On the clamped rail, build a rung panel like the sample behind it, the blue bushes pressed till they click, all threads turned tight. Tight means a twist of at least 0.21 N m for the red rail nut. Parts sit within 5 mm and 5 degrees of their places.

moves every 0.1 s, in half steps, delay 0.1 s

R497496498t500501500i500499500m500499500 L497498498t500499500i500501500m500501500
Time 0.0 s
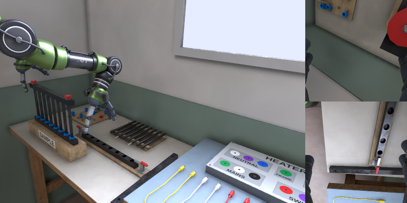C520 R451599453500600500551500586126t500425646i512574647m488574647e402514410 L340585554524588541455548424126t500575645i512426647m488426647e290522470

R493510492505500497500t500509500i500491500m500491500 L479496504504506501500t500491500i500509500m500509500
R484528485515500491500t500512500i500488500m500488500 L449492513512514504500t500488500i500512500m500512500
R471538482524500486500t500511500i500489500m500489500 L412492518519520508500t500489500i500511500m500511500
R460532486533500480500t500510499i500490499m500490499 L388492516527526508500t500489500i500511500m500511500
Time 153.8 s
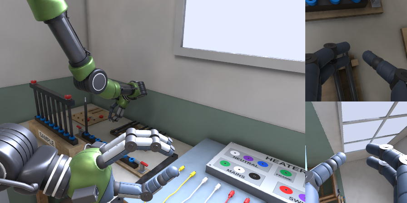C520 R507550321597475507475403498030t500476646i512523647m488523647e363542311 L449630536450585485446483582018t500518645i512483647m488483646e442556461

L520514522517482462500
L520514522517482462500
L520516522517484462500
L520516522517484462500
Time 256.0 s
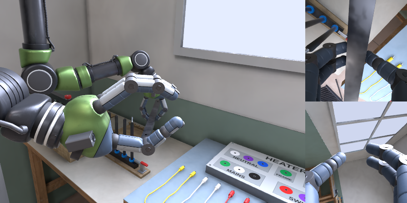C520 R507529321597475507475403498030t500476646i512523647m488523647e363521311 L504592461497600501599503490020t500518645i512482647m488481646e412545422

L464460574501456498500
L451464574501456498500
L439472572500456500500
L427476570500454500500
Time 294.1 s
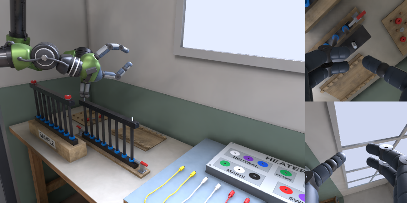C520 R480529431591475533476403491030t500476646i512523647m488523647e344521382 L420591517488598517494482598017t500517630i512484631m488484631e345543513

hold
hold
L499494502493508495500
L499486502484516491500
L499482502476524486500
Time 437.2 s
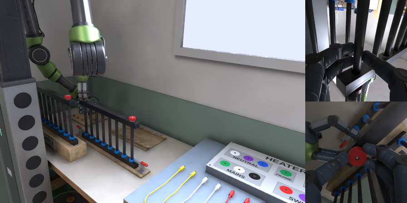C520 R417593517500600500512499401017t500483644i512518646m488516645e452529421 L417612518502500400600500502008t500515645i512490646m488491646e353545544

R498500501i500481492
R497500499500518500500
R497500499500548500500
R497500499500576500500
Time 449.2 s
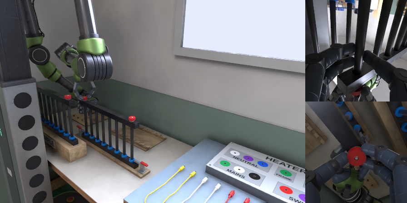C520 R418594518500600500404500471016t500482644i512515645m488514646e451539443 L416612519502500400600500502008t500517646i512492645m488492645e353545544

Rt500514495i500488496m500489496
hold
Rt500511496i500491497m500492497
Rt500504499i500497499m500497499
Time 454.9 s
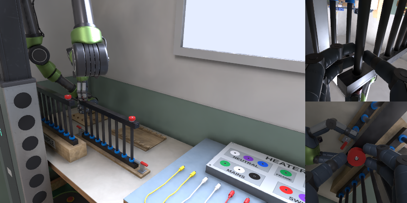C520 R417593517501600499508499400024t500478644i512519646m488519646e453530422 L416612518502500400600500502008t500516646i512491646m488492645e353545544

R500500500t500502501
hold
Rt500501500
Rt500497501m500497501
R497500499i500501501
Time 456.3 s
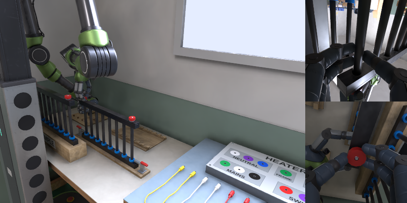C520 R417594517499600499457499410017t500482644i512517646m488515646e458533431 L416612518502500400600500502008t500516646i512491646m488492645e353545544

R496498502499616498500
R496498500500610500500
R497498499499576498500
R497498499499538498500
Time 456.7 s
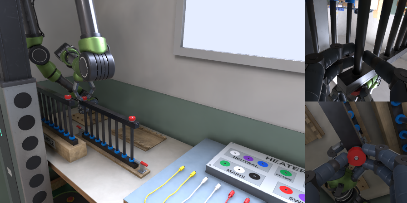C520 R417594518500600500408500460017t500481644i512516646m488514646e453539442 L416612519502500400600500502008t500516646i512491646m488492645e353545544

hold
hold
hold
Rt500511496i500490497m500492497
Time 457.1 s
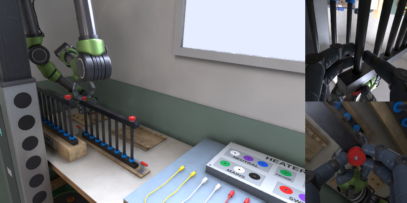C520 R417594518500600500403500476017t500481644i512516646m488514646e450540444 L416612519502500400600500502008t500516646i512491646m488492645e353545544

R497496499500494500500t500501500i500499500m500499500
R497496499500460500500t500499500i500501500m500501500
R499498498500422500500t500498500i500503500m500503500
R499498498500394500500
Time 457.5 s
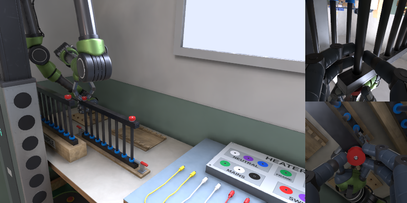C520 R417593518500600499405500469020t500479645i512518646m488515646e451540443 L416612519502500400600500502008t500516645i512491646m488492646e353545544

R501498497501386502500
R499500498501384502500
R499500498501386502500
R497498499503392501500t500500499
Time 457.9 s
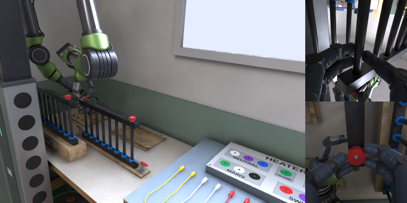C520 R417593518500600499446499416024t500478644i512520646m488518646e458534434 L416612519502500400600500502008t500516645i512491646m488492646e353545544

R499498498503400501500
R498498501503422501500i500501500m500501500
R499498503503456501500
hold
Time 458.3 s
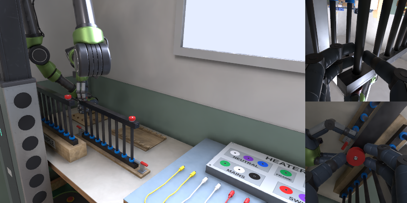C520 R417593517500600499505499400024t500478644i512520646m488518646e454530422 L416612519502500400600500502008t500516645i512491646m488492646e353545544

Rt500501501
Rt500502501
hold
Rt500502501i500496500m500496500
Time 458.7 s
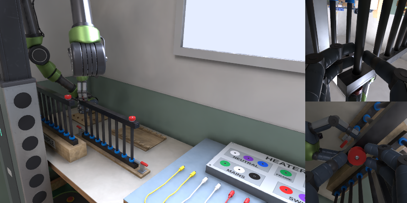C520 R417593518500600500512500401024t500478644i512521646m488519646e452529421 L416612519502500400600500502008t500516645i512491646m488492646e353545544

Rt500498501
Ri500496500m500501500
R497500499t500504499i500498499m500498499
Rt500514495i500491497m500491497
Rt500519492i500488495m500486495
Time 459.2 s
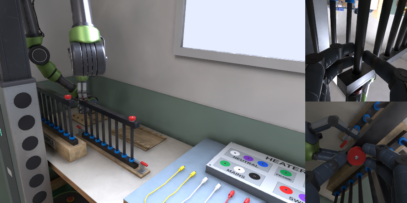C520 R417593518500600500512500401021t500479645i512517646m488518646e452529421 L416612519502500400600500502008t500516645i512491646m488492646e353545544

Rt500514495i500489496m500489496
R499502498t500515494i500487495m500487495
R499502498500516500500
R499502498500548500500
R497502499500576500500i500488496
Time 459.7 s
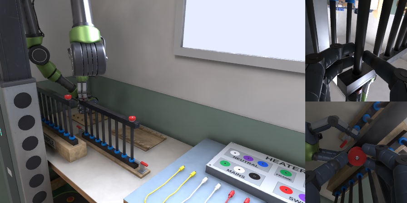C520 R417594517500600500510500400018t500481644i512516646m488517646e452529421 L416612519502500400600500502008t500516645i512491646m488492646e353545544

R498500501500596500500t500516494
R499500503501608497500t500518492i500486494m500485494
R499500503501616497500t500521491i500484493m500483493
R498500501501618497500t500522490i500483493m500482493
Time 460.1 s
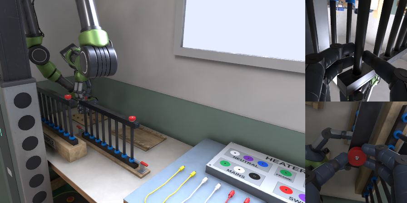C520 R417594517499600499458499409018t500481644i512516646m488517646e458533431 L416612518502500400600500502008t500516645i512491646m488491646e353545544

R496500502499618498500
R497500499499610498500
R497500499499578498500
hold
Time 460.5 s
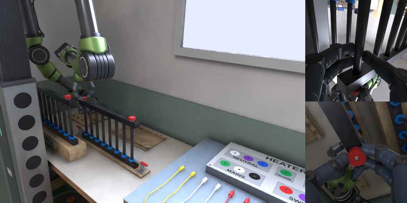C520 R417594518499600500409500460017t500482644i512515645m488516646e453539441 L416612519502500400600500502008t500516645i512491646m488491646e353545544

hold
Rt500519492i500486495m500483494
Rt500514495i500490497m500487496
R498500501t500512496i500492497m500489496
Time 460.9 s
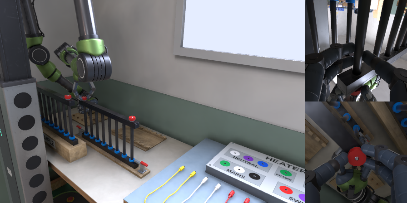C520 R417594517500600500403500476017t500482644i512515645m488516646e451540444 L416612519502500400600500502008t500516645i512491646m488491646e353545544

R498498501t500504499i500497499m500496499
R498498501500494500500t500499500i500501500m500501500
R497498499500460500500t500499500i500502500m500502500
R499500498500422500500t500499500m500502500
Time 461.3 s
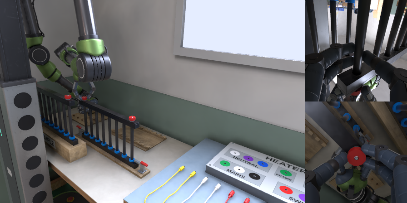C520 R417593518500600500403500475020t500480645i512516646m488517646e451540444 L416612519502500400600500502008t500516645i512491646m488491646e353545544

R499500498500396500500
R499500498500386500500t500500499 Li500516493
R499498498501384502500
R499498498503386501500
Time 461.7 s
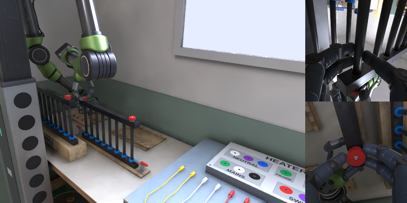C520 R417594518500600499431499427023t500478645i512518646m488519646e456536437 L416612519502500400600500502008t500516645i512491646m488491646e353545544

R499498498503394501500t500501500
R499500498501400502500
R498498501503422501500
R499498503503456501500
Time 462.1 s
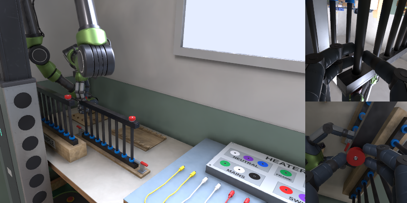C520 R417594517501600498493498400023t500478644i512518646m488519646e456531425 L416612519502500400600500502008t500516645i512491646m488491646e353545544

hold
Rt500501500
hold
R499500498500500500500
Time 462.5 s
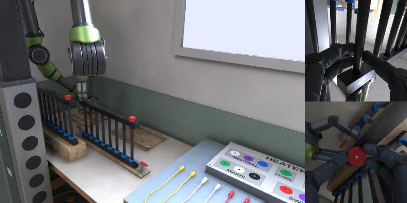C520 R417593518500600500512500401023t500479644i512518646m488519646e452530421 L416612519502500400600500502008t500516645i512491646m488491646e353545544

Rt500502501i500497501m500496501
R497500499t500498501
Ri500497501
Rt500507498i500495498m500495498
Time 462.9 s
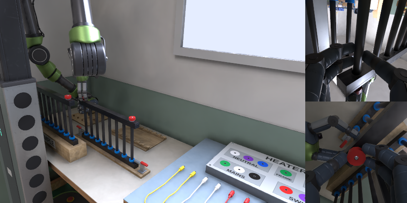C520 R417593518500600500512500401021t500479645i512517647m488517647e452529421 L416612519502500400600500502008t500516645i512491646m488491646e353545544

Rt500518493i500489495m500488494
Rt500525489i500483492m500482492
Rt500522490
R497500499t500522490i500482492m500482492
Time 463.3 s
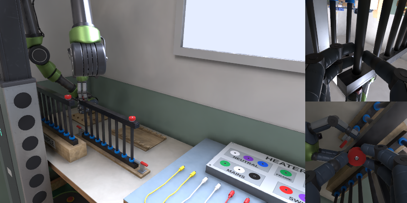C520 R417594518500600500512499401016t500482644i512515646m488516646e452530421 L416612519502500400600500502008t500516645i512491646m488491646e353545544

R497500499500516500500t500519492i500484493m500484493
R497500499500548500500t500514495i500488496m500487496
R500500500500576500500
R498500501502596499500
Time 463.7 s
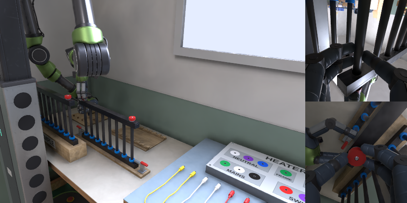C520 R417594517500600499495499400017t500482644i512515646m488516646e454530423 L416612518502500400600500502008t500516645i512491646m488491646e353545544

R499500503502608499500t500517493i500486494m500485494
R496500502502616499500t500520491i500484493m500484493
R496500502499618498500t500522490i500482492m500482492
R496500502499616498500
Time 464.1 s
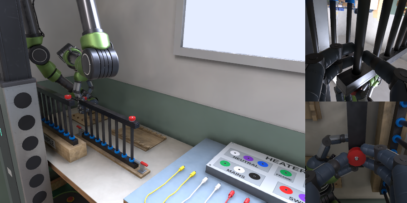C520 R417594517499600500434499424016t500482644i512515646m488515646e458534434 L416612519502500400600500502008t500516645i512491646m488491646e353545544

R497500499499610498500
R497500499499576498500
R497500499499538498500
hold
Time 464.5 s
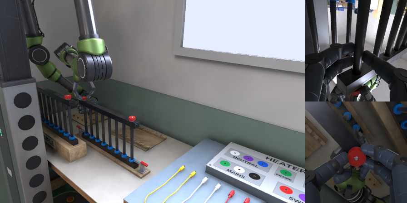C520 R417594518500600500404500473016t500482644i512515645m488515646e451540443 L416612519502500400600500502008t500516645i512491646m488491646e353545544

Rt500517493i500487495m500487494
Rt500515495i500488496m500488496
Rt500511496i500491497m500491497
R497498499t500504499i500497499m500497499
R498498501500494500500t500499500i500501500m500501500 Lt500476488i500517492
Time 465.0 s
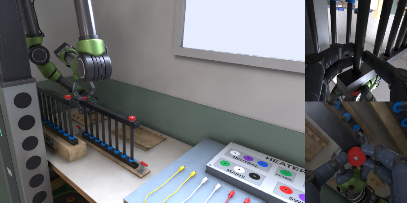C520 R417594518500600500403500475017t500481644i512515646m488515646e451540444 L416612519502500400600500502008t500516645i512491646m488491646e353545544

R500498500500460500500t500498500i500502500m500502500
R499498498500422500500t500498500i500503500m500503500
R499500498500396500500
R499500498501386502500
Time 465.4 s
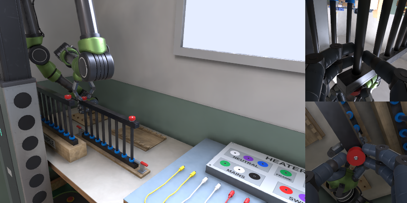C520 R417593518500600499415500448023t500478645i512518646m488518646e453539442 L416612519502500400600500502008t500516645i512491646m488491646e353545544

R499500498501384502500t500500499
R499498498501386502500t500501500
R499498498503392501500t500502500i500501500m500501500
R497498499503400501500t500502500
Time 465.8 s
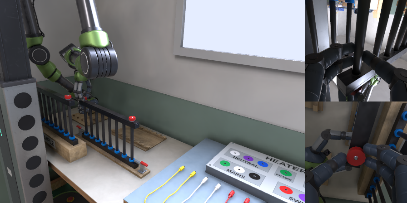C520 R417594518500600498470499405024t500478644i512519646m488519646e458533431 L416612519502500400600500502008t500516645i512491646m488491646e353545544

R498498501503424501500
R498498501503456501500
hold
R500500500
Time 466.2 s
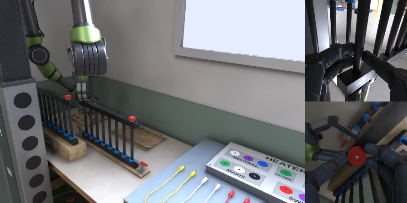C520 R417593518500600500512500401023t500479644i512520646m488520646e453530422 L416612519502500400600500502008t500516645i512491646m488491646e353545544

R500500500
hold
Rt500503501i500496500m500496500
hold
Rt500498501m500496500
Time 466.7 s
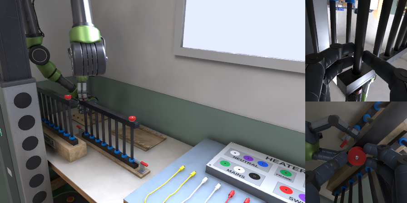C520 R417593518500600500512500401021t500480645i512519646m488518646e452529421 L416612519502500400600500502008t500516645i512491646m488491646e353545544

Rt500503499m500498499
Rt500514494i500491496m500491496
Rt500523489i500484493m500485493
hold
R497500499t500515494i500489496m500490496
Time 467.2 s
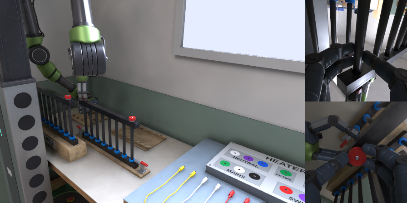C520 R417594518500600500512500401016t500483644i512517646m488516645e452529421 L416612519502500400600500502008t500516645i512491646m488491646e353545544

R497500499500518500500
R499502498500548500500
R499500498500576500500
R498500501499596498500t500516494i500488496m500489496
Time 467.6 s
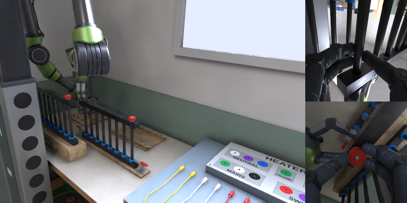C520 R417594517500600499495499400017t500483644i512517646m488516645e454530423 L416612518502500400600500502008t500516645i512491646m488491646e353545544

R499500503501608497500t500518492i500486494m500487495
R499500503501616497500t500520491i500484494m500485494
R498500501502618499500t500521490i500483493m500484494
R497500499499618498500
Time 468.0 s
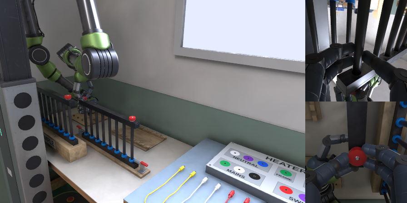C520 R417594518500600500435500424016t500483644i512517645m488516645e458535434 L416612518502500400600500502008t500516645i512491646m488491646e353545544

R497500499499610498500 Lt500477489i500518491m500522488
R497500499499576498500
R497500499499538498500
R497500499
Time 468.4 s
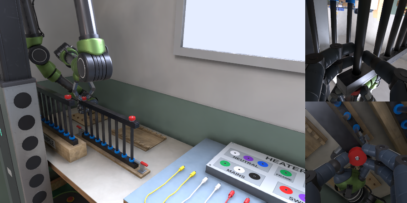C520 R417594518500600501404500473016t500483644i512517645m488516645e451539443 L416612519502500400600500502008t500516645i512491646m488491646e353545544

Rt500519492i500485495m500486495
Rt500521491i500483494m500484494
Rt500521490
Rt500516493i500487495m500488495
R497498499t500506498i500496499m500496499
R497498499500494500500t500499500i500501500m500501500
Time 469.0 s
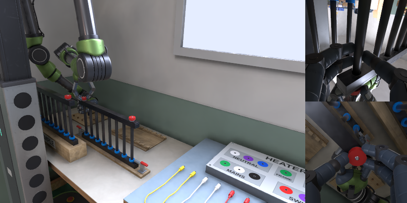C520 R417594518500600500403500476016t500482644i512516646m488515645e451540444 L416612519502500400600500502008t500516645i512491646m488491646e353545544

R499498498500460500500t500498500i500502500m500502500
R499498498500422500500i500503500m500503500
R499498498500394500500i500502500
R499498498500386500500
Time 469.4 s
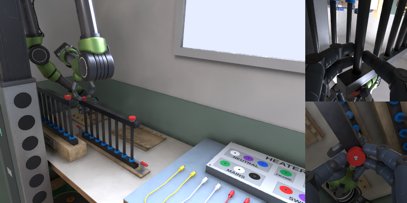C520 R417594518500600499414500448023t500479644i512519646m488518646e453539442 L416612519502500400600500502008t500516645i512491646m488491646e353545544

R499500498501384502500
R499500498501386502500
R499500498501392502500
R497498499501400502500t500501499
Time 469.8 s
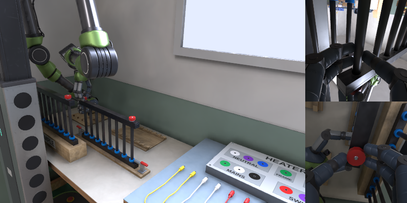C520 R417594517500600498470499405023t500479644i512520646m488519646e458533431 L416612519502500400600500502008t500516645i512491646m488491646e353545544

R498498501503424501500
R499498503504456500500t500502499
hold
hold
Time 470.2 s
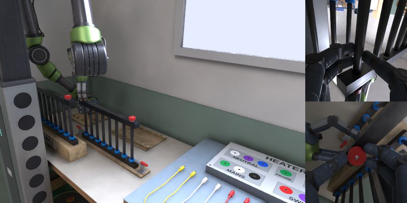C520 R417593518501600500512500401023t500479643i512520646m488519646e453530422 L416612519502500400600500502008t500516645i512491646m488491646e353545544

hold
Rt500501500
Rt500496502i500497501m500497501
hold
Ri500496501m500497501
Rt500503499i500497499m500498499
Rt500513495i500491496m500491496
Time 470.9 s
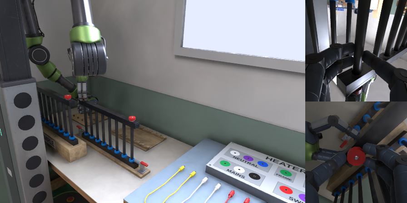C520 R417593518500600500512500401024t500476645i512518647m488517647e452529421 L416612519502500400600500502008t500516645i512491646m488491646e353545544

Rt500522491i500484493m500485493
Rt500522490i500482492m500483492
Rt500521491i500482492m500483493
hold
